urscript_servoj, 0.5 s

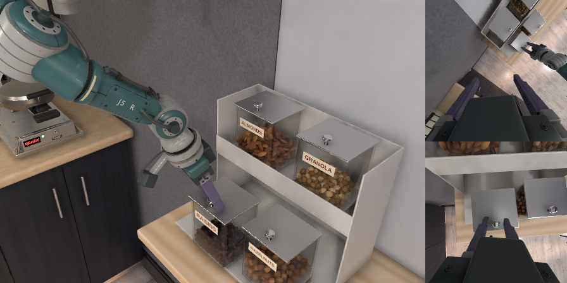R joints 48 33 -91 60 71 -30 -3, 405 -182 160, 31 23 -92, 58 -81 -1, 34. L joints 90 8 -64 81 86 -115 72, 348 26 532, 0 0 -100, 0 -100 0, 80. Torso joints 1115. Camera 453 -782 677, -7 84 -54, 100 8 0
servoj([0.8365, 0.5828, -1.5804, 1.0394, 1.2322, -0.5169, -0.0603]) # right
rq_move(145) # right
servoj([1.5723, 0.1410, -1.1229, 1.4110, 1.4958, -2.0098, 1.2529]) # left
rq_move(0) # left
set_torso([1.115])

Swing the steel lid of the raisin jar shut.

servoj([0.8796, 0.6720, -1.5841, 1.1750, 1.2620, -0.5699, -0.0590]) # right
rq_move(18) # right
